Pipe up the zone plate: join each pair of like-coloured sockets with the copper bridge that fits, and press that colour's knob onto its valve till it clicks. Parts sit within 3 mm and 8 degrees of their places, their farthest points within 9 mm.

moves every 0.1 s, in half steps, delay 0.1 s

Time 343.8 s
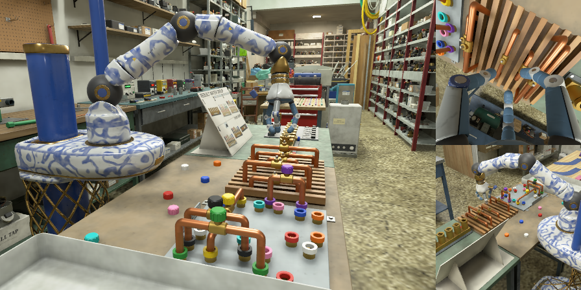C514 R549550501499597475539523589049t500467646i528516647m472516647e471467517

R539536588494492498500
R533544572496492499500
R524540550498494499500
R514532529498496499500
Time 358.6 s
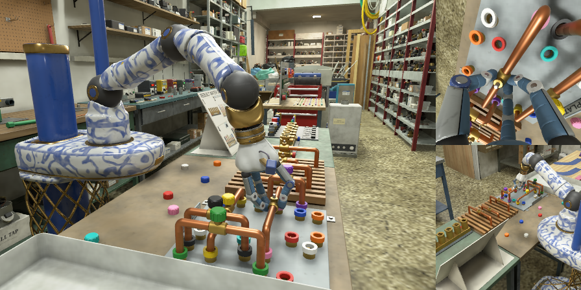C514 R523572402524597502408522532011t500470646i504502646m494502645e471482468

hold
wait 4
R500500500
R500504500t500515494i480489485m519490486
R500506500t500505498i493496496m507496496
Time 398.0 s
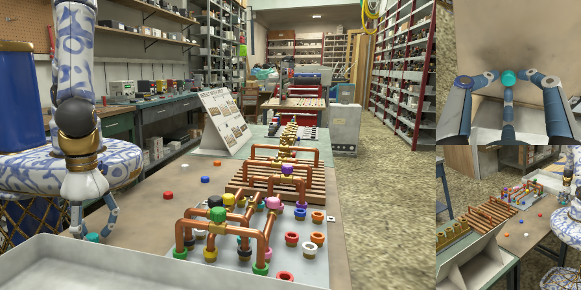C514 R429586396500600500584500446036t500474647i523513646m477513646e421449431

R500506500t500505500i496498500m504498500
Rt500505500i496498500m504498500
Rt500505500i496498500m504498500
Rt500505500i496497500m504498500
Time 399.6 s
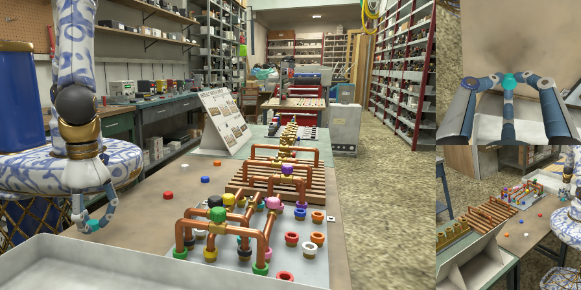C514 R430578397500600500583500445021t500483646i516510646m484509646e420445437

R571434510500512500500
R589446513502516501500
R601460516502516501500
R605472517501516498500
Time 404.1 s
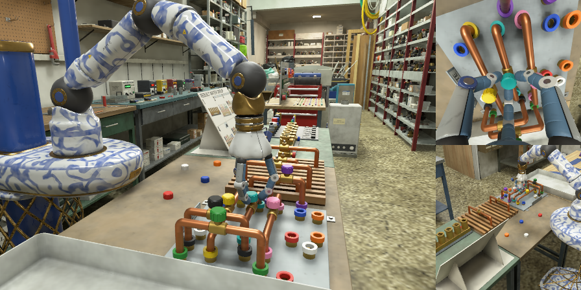C514 R516569408504600498546497411030t500478646i520511646m481512646e457466454

Rt500496500i502502500
hold
R498490499t500505500i497498500m503498500
R497476501t500505500
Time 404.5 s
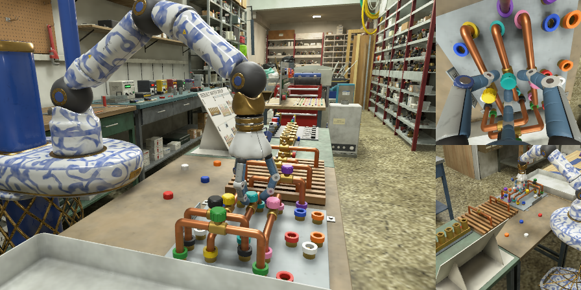C514 R516569408504600498546497411036t500474646i523513646m478513646e457466454

R499470502t500505500i497498500
R502476501t500505500i497498500m503498500
R503488499i497498500m503498500
R501496498t500505500i497498500m503498500
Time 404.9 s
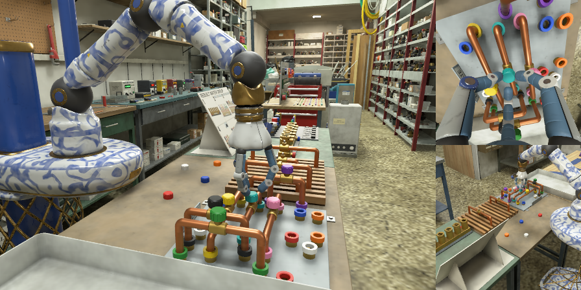C514 R516564408504600498546497411024t500482646i518510646m482510646e455464454

Rt500505500i496498500m503498500
Rt500505500m503498500
Rt500505500i496498500m504498500
Rt500505500i496498500
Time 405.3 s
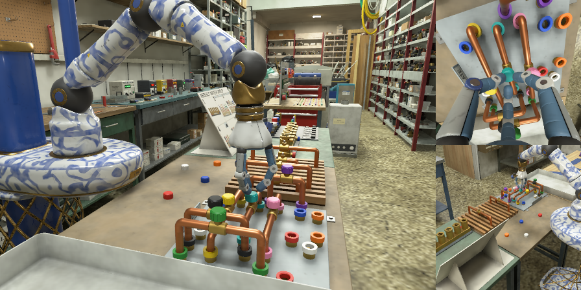C514 R516564408504600498546497411015t500487646i515509646m485508646e455464454

Rt500505500i496498500m504498500
Rt500505500i496498500m504498500
Rt500505500i496498500
Ri496498500m504498500
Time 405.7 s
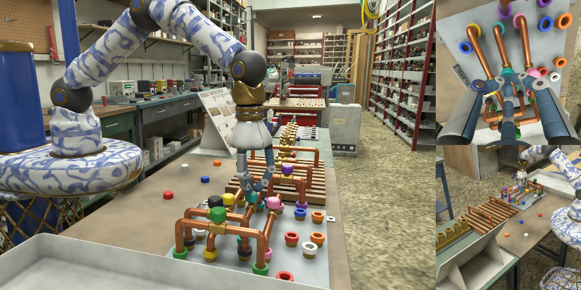C514 R516564408504600498546497411005t500494647i511506646m489506646e455464454

Ri496498500m504498500
Ri496497500m504497500
R500502500i495497500m505497500
R500504500t500503498i497498498m503498498
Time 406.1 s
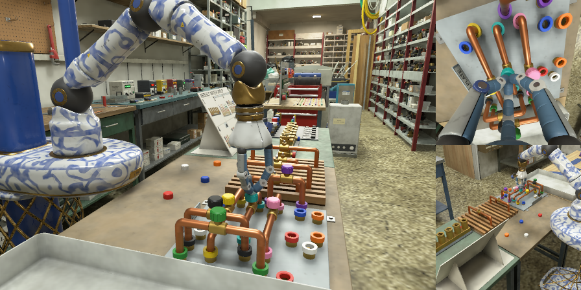C514 R516564408504600498546497411000t500494647i508505648m492505648e455464454

R500508500t500505497i494496496m506497496
R502512501m506497496
R503518499t500510495i488493493m512493493
R503526499t500520487i475485481m524485481
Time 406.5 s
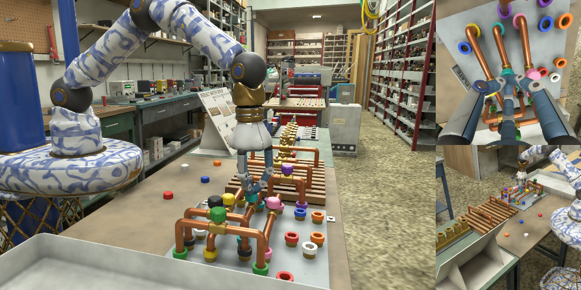C514 R516565408504600498546496411000t500495647i507505647m493504647e455465454

R503530499t500529478i465479466m534480467
Rt500530477i465479465m535479465
Rt500529478m534479466
hold
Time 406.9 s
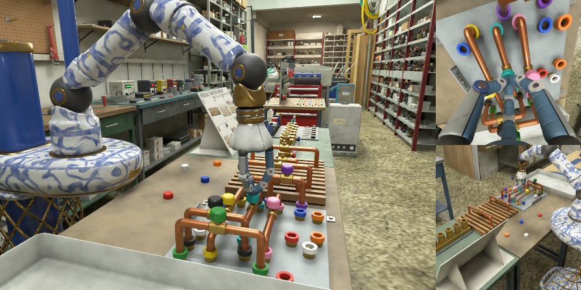C514 R516565409504600498546496411000t500497645i505505646m495505645e456465454

hold
R501502503t500524482i470481471m530481472
R503478509500504500500t500504494i489491489m511492489
R508462523500510500500t500480500i513506499m487506499
R513456538500516500500t500472501i523512501m478512501
R523460555502524501500
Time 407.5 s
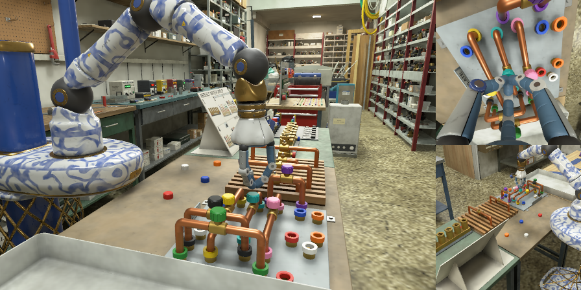C514 R518560412504600498542497409009t500486645i510506644m490506643e454463458

R532464570503532502500
R535470583503536502500
R536476585503538502500
R537484587503538502500e515512552
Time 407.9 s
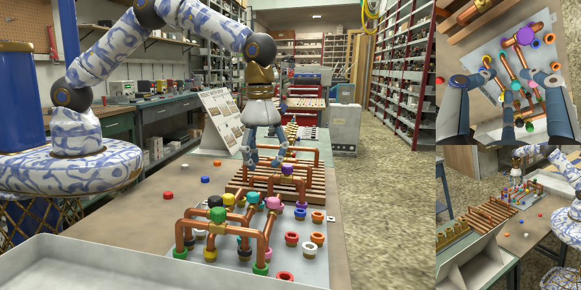C514 R524553427502600499519499402048t500467646i528516646m473516646e456462467

R537494587503538502500
R537506587502538501500
R535514583502538501500
R533522576504536501500
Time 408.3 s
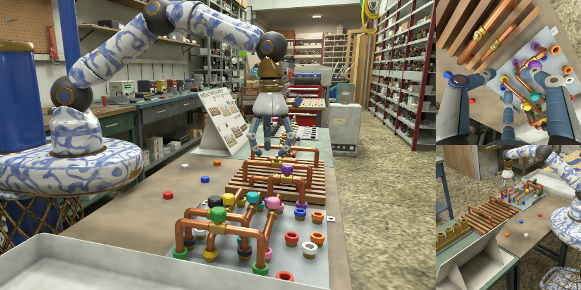C514 R533552446501600500491500400049t500467646i528516646m472516646e460467477

R528528568504530501500
R520526548502520501500
R512518528501512498500
R506510512501506498500
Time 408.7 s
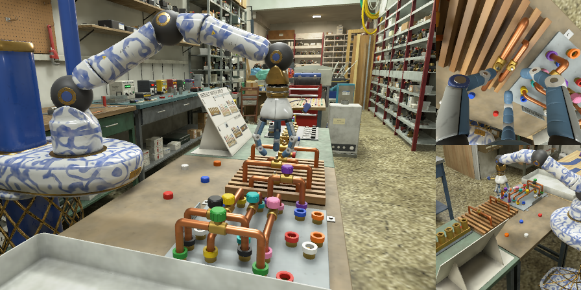C514 R537557458500600501473501404049t500467646i528516646m472516646e462472481

hold
hold
hold
hold
hold
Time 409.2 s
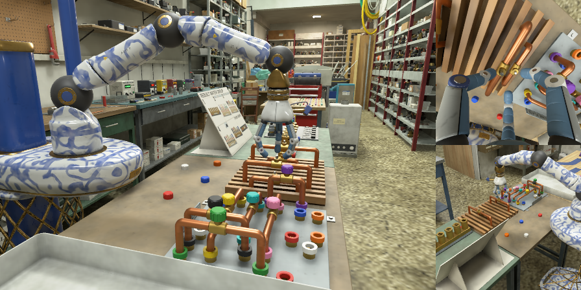C514 R538559459500600502470502405049t500467646i528516646m472516646e463472482

hold
R500510500
R500522500500502500500
R498534499
R499538497
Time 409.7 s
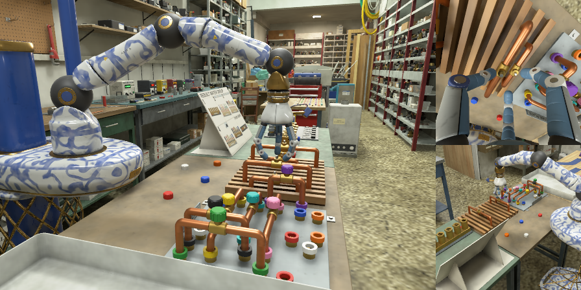C514 R538561459500600502469502405049t500467646i528516646m472516646e463473482

R501532496
R499522494
R498510496
hold
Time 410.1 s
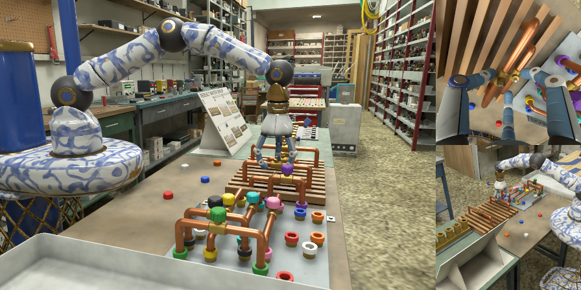C514 R538568459500600502469502405049t500467646i528516646m472516646e465476481

hold
Rt500502500i498499500m502499500
Rt500504500i496498500m504498500
Rt500504500
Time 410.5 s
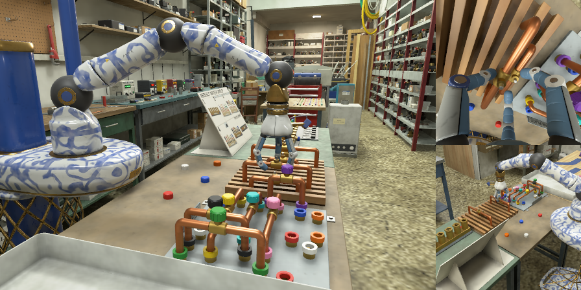C514 R538568459500600502469502405046t500469646i527515646m474515646e465476481

Rt500504500i496498500m504498500
Rt500499500i496498500m504498500
Rt500499500i496498500m504498500
Ri496498500m504498500
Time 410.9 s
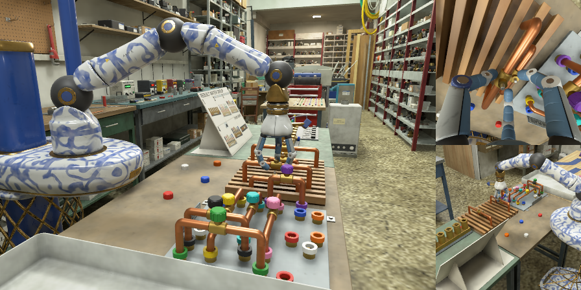C514 R538568459500600502469502405039t500470647i523513647m478513646e465476481

Ri496497500m504498500
Ri496497500m504498500
Ri496497500m504497500
Ri496498500m504497500
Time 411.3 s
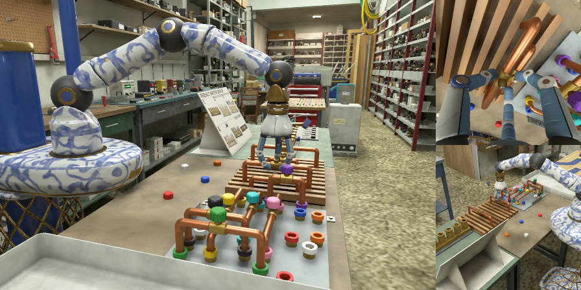C514 R538568458500600502469502405031t500469647i518510647m483510646e465476481

Ri496498500m504497500
Ri496498500m504498500
Ri496498500m504498500
Ri495497500m504498500
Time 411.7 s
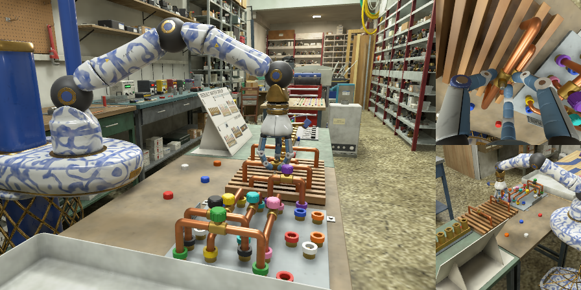C514 R538568458500600502469502405025t500469647i514508647m487507647e465476481

Ri495497500m504497500
Ri495497500m504497500
Ri495497500m505497500
Ri495497500m505497500
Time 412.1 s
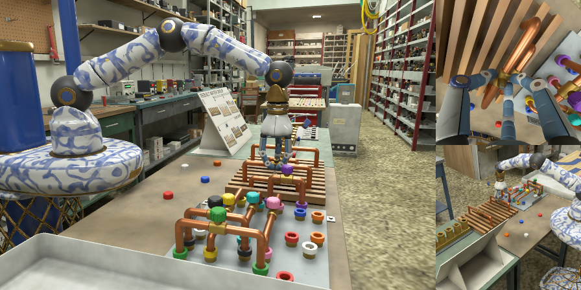C514 R538568458500600502469502405018t500469647i508505647m492505647e465476481

Rt500502500i498499499m502499499
Rt500511496i489493492m511494492
Rt500519493i480488484m520489484
Rt500523490i475485478m525486479
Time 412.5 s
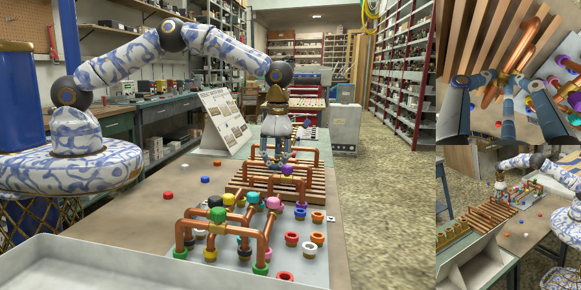C514 R538568458500600502469502405012t500471646i505503646m495503645e465476481

Ri476486480
Ri476486480
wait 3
R500486500
R498474499
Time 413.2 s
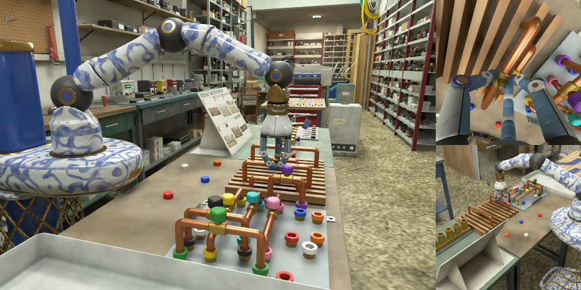C514 R538567458500600502469502405011t500471646i505503646m495503645e465475481

R498458499
R498444499
R496426492
R489414480498500499500
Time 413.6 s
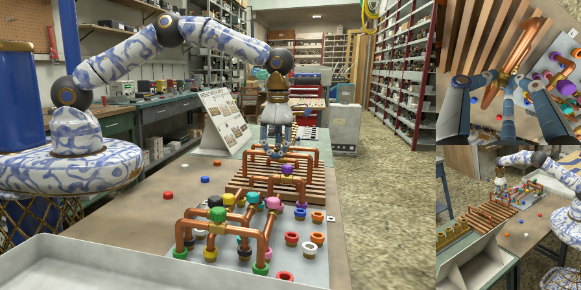C514 R538558458501600502469502405011t500471646i505503646m495503645e463472481

R481414460497500501500
R475422441497500501500
R468442420496500502500
R462464411496500502500
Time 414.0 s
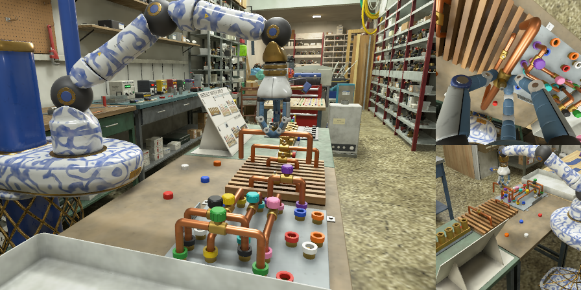C514 R534541448501600500469500405011t500471646i505503646m495503645e458465478

R461486405496500502500
R463506406494500501500
R468532420494498501500
R476554440496498502500e510514485
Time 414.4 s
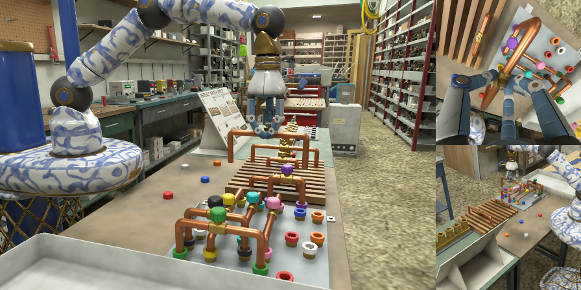C514 R526540428500600497470497405011t500471646i505503646m495503645e455461471

R486570464
R494574481
R497558491
R499536497
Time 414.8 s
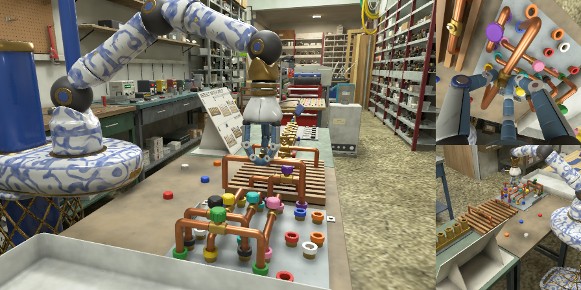C514 R523556421499600495470495405011t500471646i505503646m495503645e459466467

R499516502
hold
hold
hold
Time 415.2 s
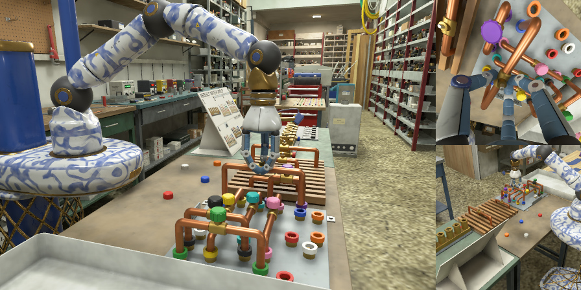C514 R522558421499600495470495405011t500471646i505503646m495503645e459467467

hold
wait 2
R502502501497502501500
R503508502496502502500
R503512502
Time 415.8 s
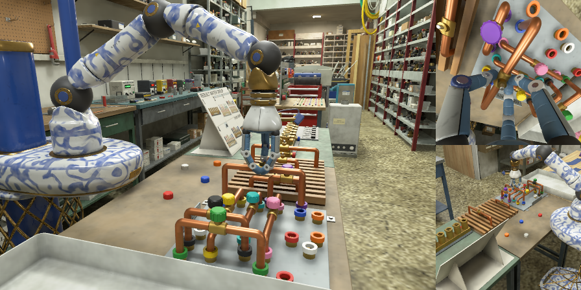C514 R523558421499600494469494405011t500471646i505503646m495503645e460467468

R500514500499500502500
R498512499
R499510502
R500508500
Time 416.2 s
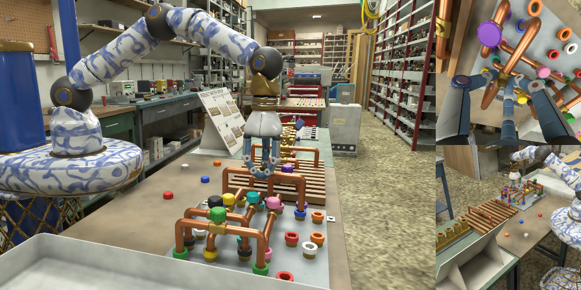C514 R523561421497600493469493405011t500471646i505503646m495503645e461469468

R500506500
R500504500
Rm523486481
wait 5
R500504500
R500508500t500516494i481489486m518489487
R502510501t500506498i493496496m507496496
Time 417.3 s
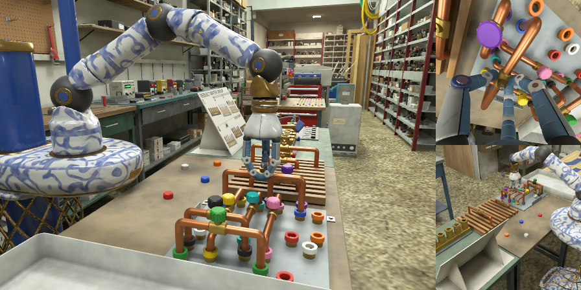C514 R523562421498600493469493405011t500471646i505503646m495503645e461469468

R502510501t500499500i501500500m499500500
R502504501t500499500i501500500m499500500
R501502503t500499500i501500500m499500500
Rt500498499i501500499m499501499
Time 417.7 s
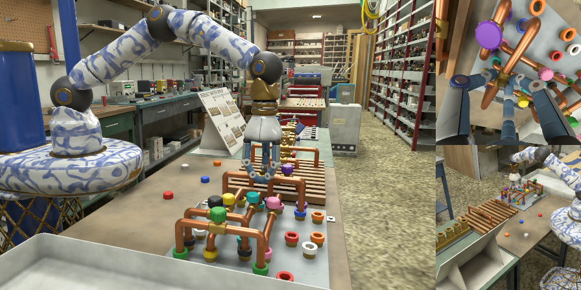C514 R523564421497600493469493405016t500469646i507505647m493505646e462470468

R501496503t500495500i506503499m494503499
R501482503t500489500i518509499m482510499
R501466503t500501501i514507500m487506501
R499460502501500498500t500506500i508504500m493503501
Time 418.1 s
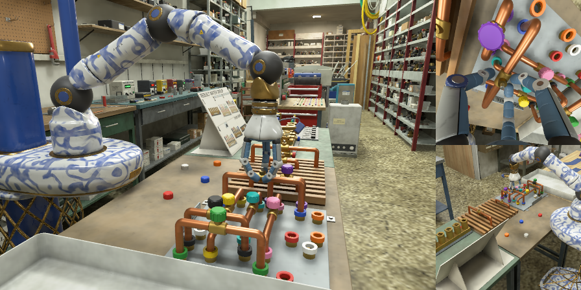C514 R523562422497600493469493405030t500463646i513508646m487508645e461469469

R499464502t500508500i500500501m500500501
R501474503503500499500t500506500
R501480506506500499500t500505500
R499488504t500504500
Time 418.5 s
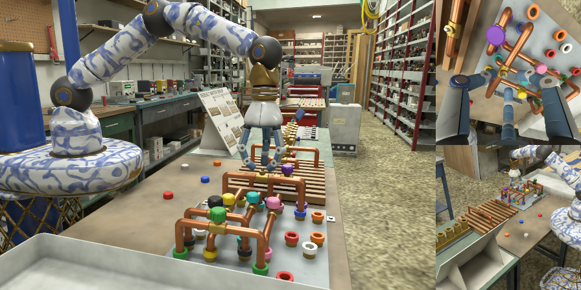C514 R523555423498600494469494405036t500470646i520512646m480512646e459466469

R499494504504500498500t500501500i498499500m502499500
R501502506506500499500t500504500i496498500m504498500
R502506504506500499500i496498500m504498500
R501506503t500504500i496497500m504497500
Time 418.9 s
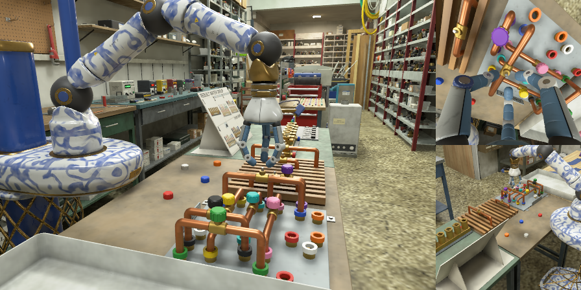C514 R524554424500600498469498405030t500474646i518511647m482511646e458465468

R499504502501500498500t500504500i496497500m504497500
Rt500504500i496497500m504497500
R500500500t500504500i495498500m504498500
Rt500504500i495498500m504498500
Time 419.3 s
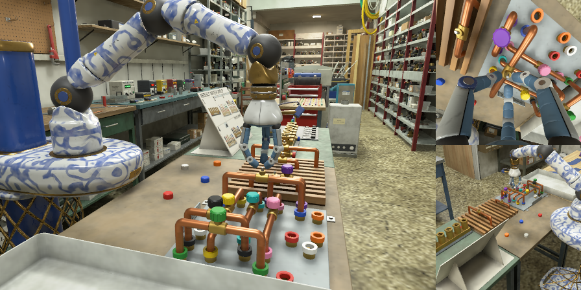C514 R524555424500600499469499405017t500480646i513507647m487507647e458465467

Rt500504500i495498500m504498500
Rt500504500i495497500m504497500
Rt500504501i495497500m505497500
Rt500504501i495497500m505497500
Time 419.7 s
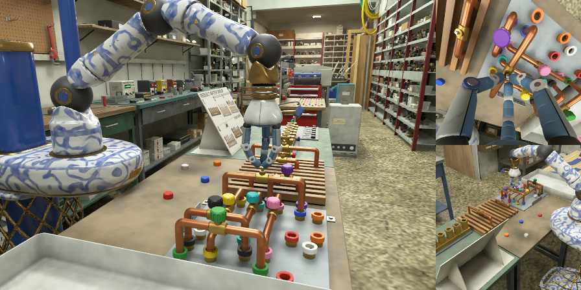C514 R524555424500600499469499405008t500484646i508505647m491505647e458465467

Rt500505500
Rt500506499m504498499
Rt500506500
Rt500506500
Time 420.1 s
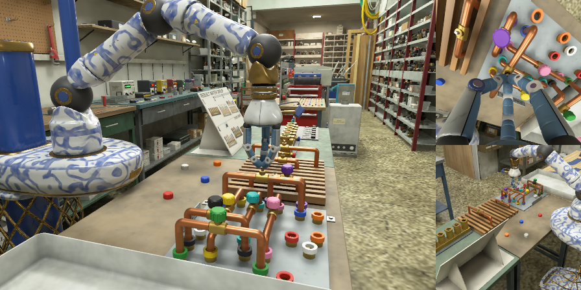C514 R524555424500600499469499405000t500490647i506503648m493503648e458465467

R499504502t500503498i495497497m506497497
R501512503t500504497i494496496m507496496
R501520503
R500528500t500505498i491495496m509495496
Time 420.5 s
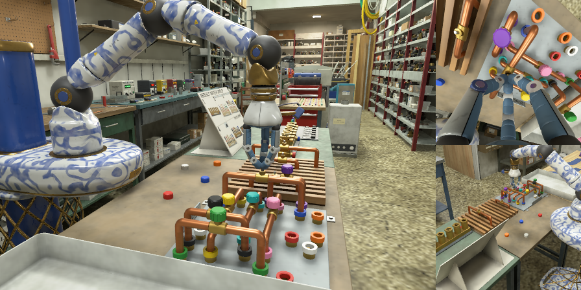C514 R524556424501600499469499405000t500493647i505503647m494503648e459466467

R497540501502500501500t500506498i489493495m511494495
R499540497t500506497i491495494m510495494
R499536497t500505498i489493494m511494494
hold
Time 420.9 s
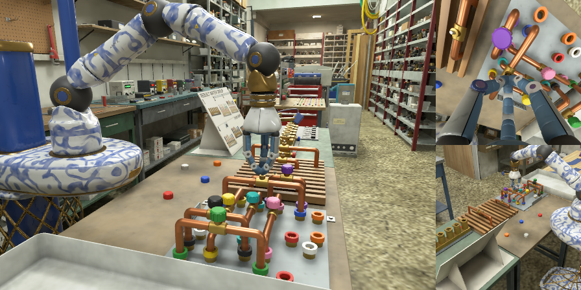C514 R523559425501600499469500405000t500495645i504504648m494504648e459467467

hold
hold
R498506503t500501500i492491495m510494494
R494482508502500501500t500491502i503498498m500500497
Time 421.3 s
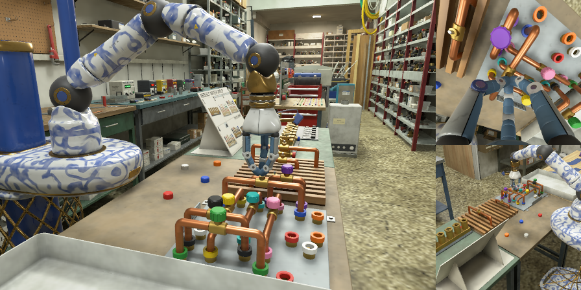C514 R523559424501600499469500405000t500496644i504507648m492504649e459466467

R485472521500498500500t500482502i515505499m489507498
R472470537500494500500t500481501i518509499m485510498
R461488560500492500500
R454506577502490501500t500494500
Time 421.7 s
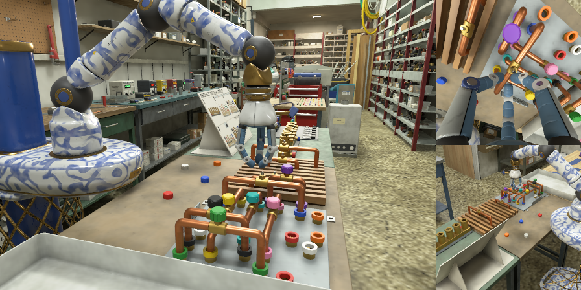C514 R520555429501600500471500404021t500480647i515509647m485509647e455461470

R447518587502490501500
R443526589501488503500
R443532589501488503500e464474545
R446536589502488501500
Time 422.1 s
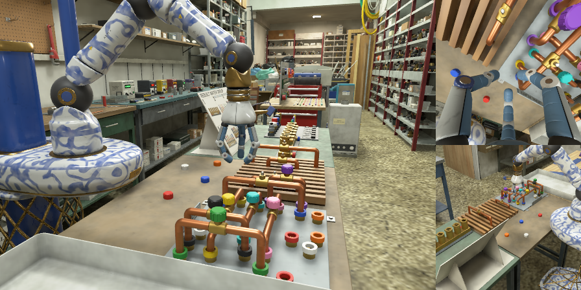C514 R509558447501600500479500402037t500474647i523513647m477513646e446453479

R446538589502490501500
R446540589501490503500
R447542587499488502500
R448544586502488501500
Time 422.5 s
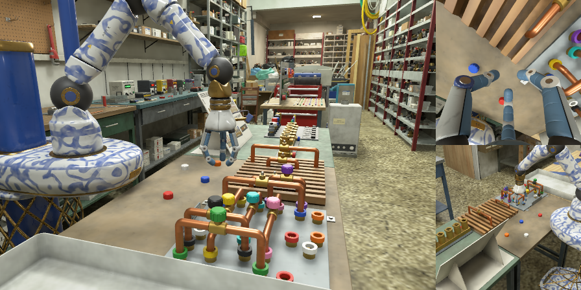C514 R498566466500600500487500401037t500474647i523513647m477513646e440449487

R452542576502490501500
R458538564502492501500
R471528546
R483518527500496500500
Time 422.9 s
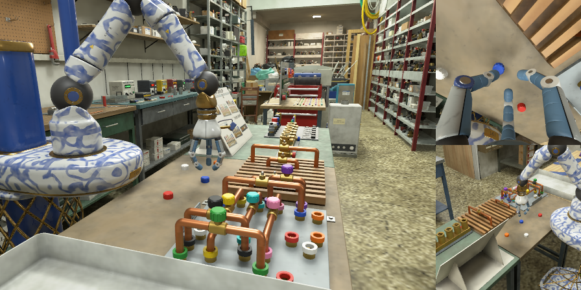C514 R487576483500600500495500400037t500474647i523513647m477513646e437449494

R492508512500498500500
hold
hold
hold
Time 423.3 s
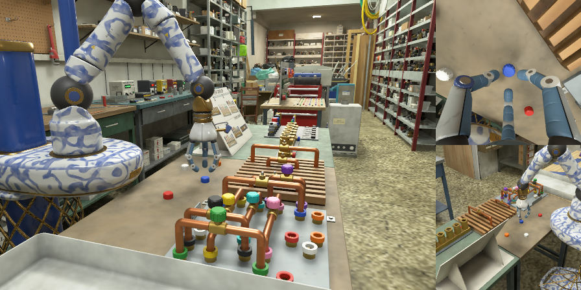C514 R485577486500600500496500400037t500474647i523513647m477513646e437449495

hold
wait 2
R503510499
R504522501
R503534499
